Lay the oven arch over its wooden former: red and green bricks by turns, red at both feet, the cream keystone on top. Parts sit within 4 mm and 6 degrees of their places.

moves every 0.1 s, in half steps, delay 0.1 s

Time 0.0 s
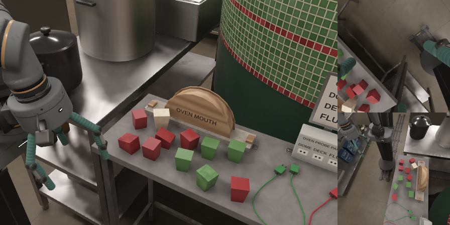C537 R449624370520598505452514413128e399552414

hold
R500494500
R500480500e500482500
R500464500e500464500
R500454500e500456500
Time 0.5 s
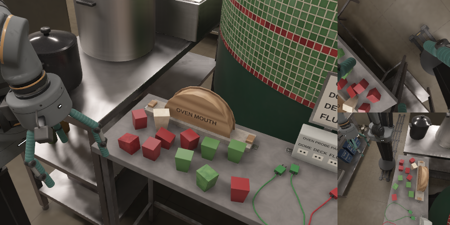C537 R449621370520598505452514413128e399551414

R500454500e500458500
R500458500e500458500
R500470500e500458500
R500486500
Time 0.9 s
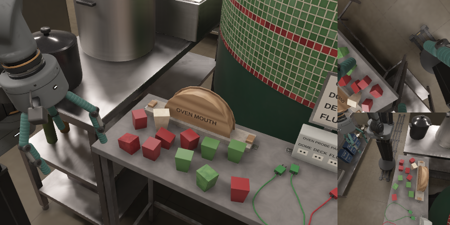C537 R449611370520598505452514413128e399541414

R500498500
hold
hold
hold
R509514517501494499460
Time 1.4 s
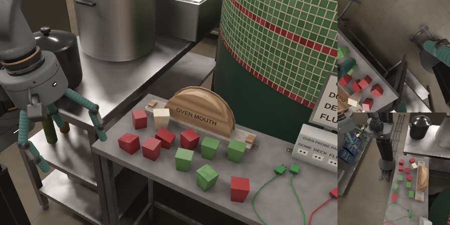C537 R449611370520598505452514413128e399538414

R517528537501486496460
R524538552500468492460
R527544561499452484460
R529548565499440479500
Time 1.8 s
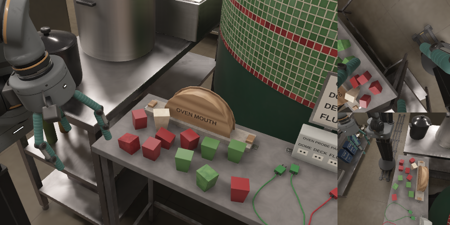C537 R452616377522597509464516408112e399538416

R530546566497434477500
R531546568496432479500
R533546572494432477500
R533546575493434476500
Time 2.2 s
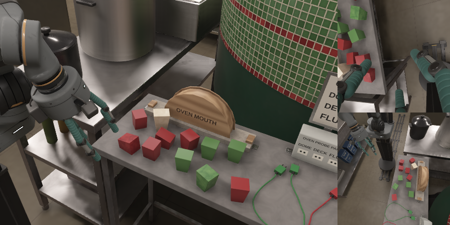C537 R459627391530593520514516402080e398538418

R531546573491434477500
R530546572491432477500
R531548571490432476500
R531550571489434477500
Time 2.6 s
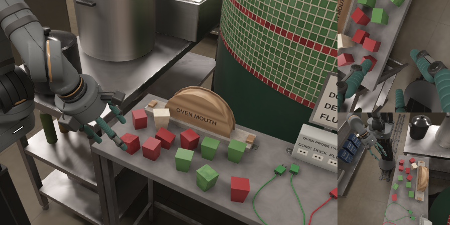C537 R466637408532590530562504422080e403539416

R531552571489434477500
R531554571489432477500
R531554568490434479500
R529556562493442482500
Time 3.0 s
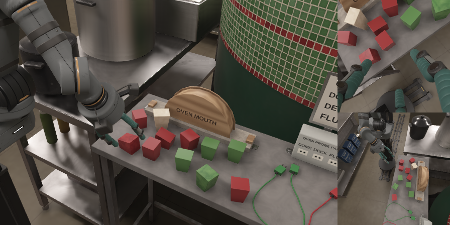C537 R472649423528588539592487463080e415541413

R524556555496454484500
R520550542499474490500
R516540530499490496500
R509522514
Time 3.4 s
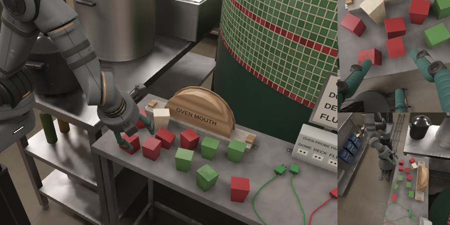C537 R478661435523587544597476497080e430548414

hold
hold
hold
R510520510
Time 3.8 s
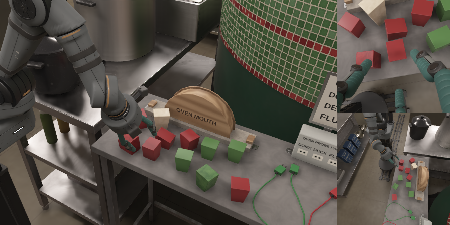C537 R479664436523587544597476498080e432550415

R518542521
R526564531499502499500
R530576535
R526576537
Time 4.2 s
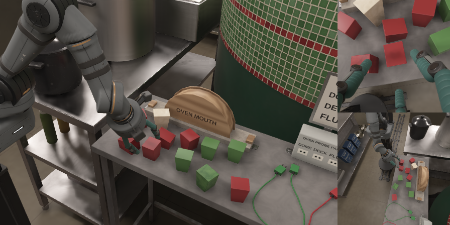C537 R482672440523587544597476497080e439556416

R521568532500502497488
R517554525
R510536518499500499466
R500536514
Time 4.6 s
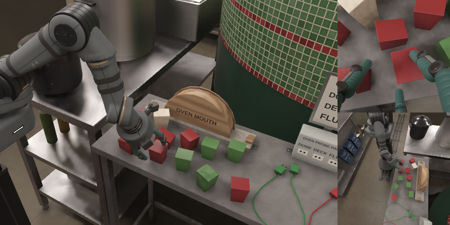C537 R488685447526586544596473496079e447567420

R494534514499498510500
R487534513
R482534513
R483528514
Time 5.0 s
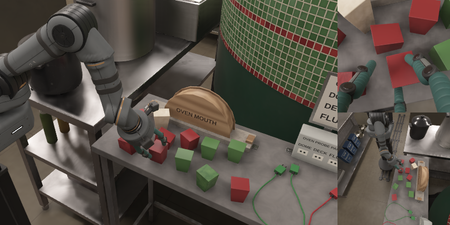C537 R490685447530585544595469495063e446568421

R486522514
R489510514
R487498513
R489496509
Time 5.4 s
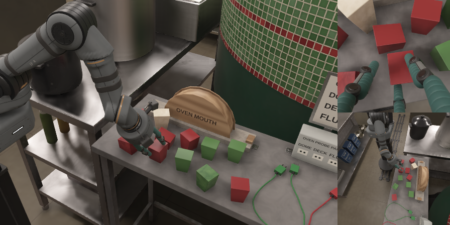C537 R489684448529585544595470496055e446566422

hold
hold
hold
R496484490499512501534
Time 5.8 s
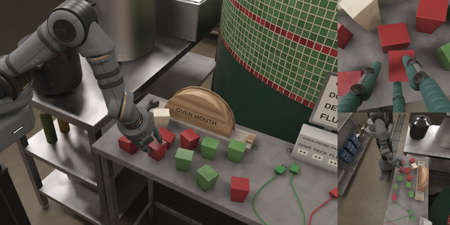C537 R487683449525586544597474497046e446565422

R489464480499522501500
R483448475500522500500
R484446470501518501500
R497468475503512503500
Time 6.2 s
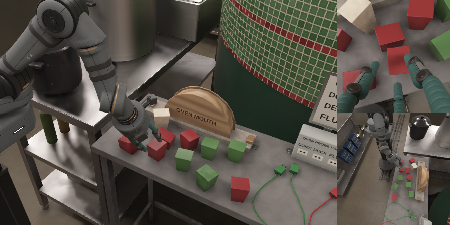C537 R485676445530587540595474485058e439558422

R508496483
R508506491
hold
hold
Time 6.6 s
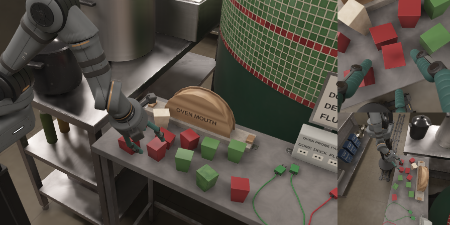C537 R486673441531587539595476480080e437555420

hold
hold
R510522510499500499500
R517544520
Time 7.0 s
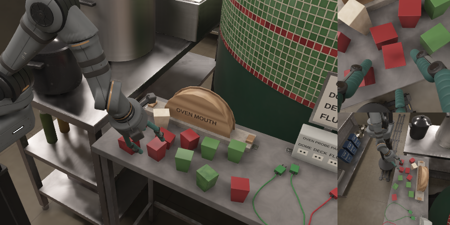C537 R485672441531587539595476480080e437555420

R521558530
R524562530499502499488
R520554523
R513538516499500499466
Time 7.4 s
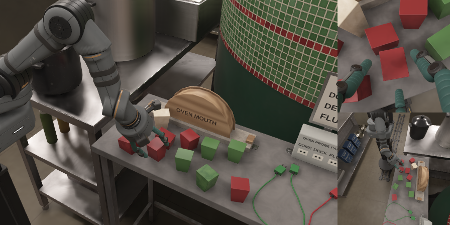C537 R490684447531587539595475480080e445565424

R507516507
hold
R500498500
R500496500
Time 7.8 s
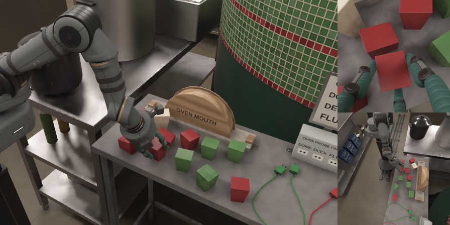C537 R492689449531587539595475480058e447570425

R500490500
R500482500
R500474500
R499470501
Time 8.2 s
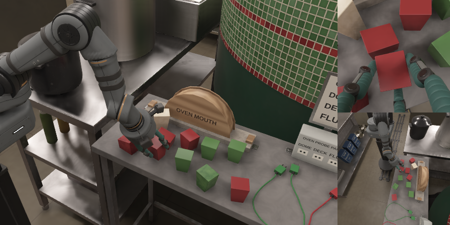C537 R492687449532587538595474480058e446568426

R500478500501500501500
R500492500
hold
hold
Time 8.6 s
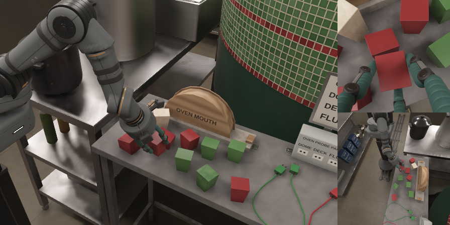C537 R492683449531587539595475480058e445564425

R499490499497490497500
R499480499496476496500
R501478493496462499500
R506484486496452499500
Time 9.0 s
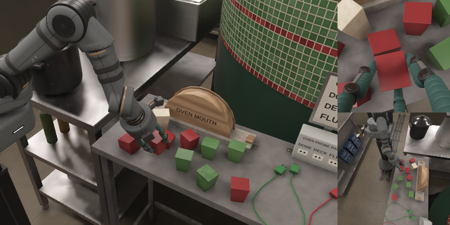C537 R491681449529587540596473488058e445563425

R504500482500446500500
R501514484503446503500
R499520490504452504500
R496522496504462504500
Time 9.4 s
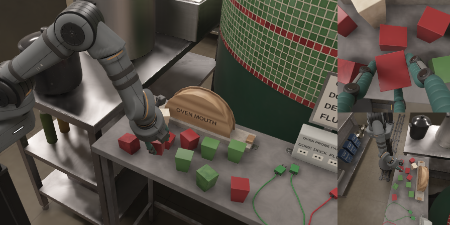C537 R492680446511588547593474526058e452566417

R496524499503476503500
R499524499501490499500
R499516499501498499500
R499504499500500500500
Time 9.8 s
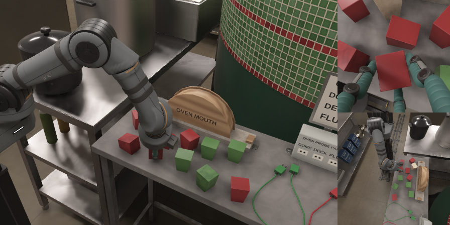C537 R492686445500587550587475543058e458573413

hold
hold
R500500500
R501504501500498500500
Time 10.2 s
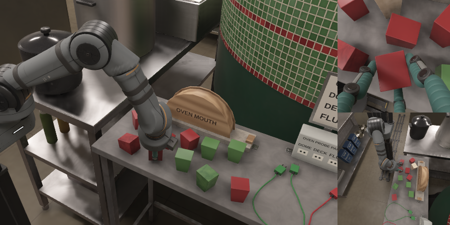C537 R492686445500587550587475543058e458574413

R503508500
R503508500
R504508499
R501508499
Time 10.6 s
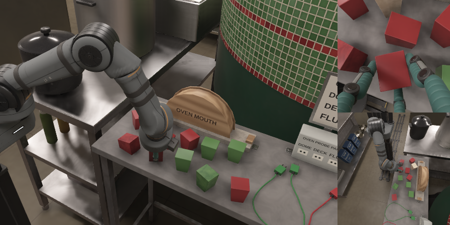C537 R492688445499587550586476544058e459575413

R499508499
hold
R500500500500500500500
hold
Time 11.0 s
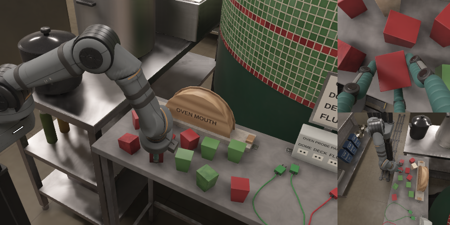C537 R492689445500587550586475544058e460576413

hold
hold
hold
hold
R499498499499500501515
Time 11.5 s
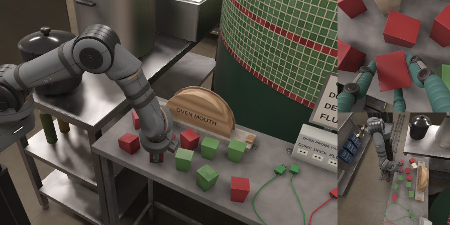C537 R492689445500587550586475544058e460576413

hold
hold
R500496497
R500480489
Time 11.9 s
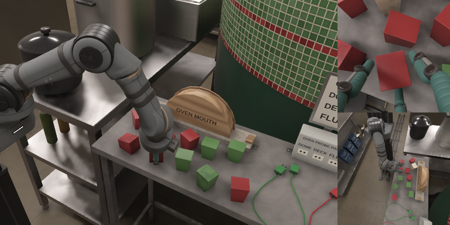C537 R492689445499587550586476544073e460576413

R500460480
R500432475
R500410472
R500394477
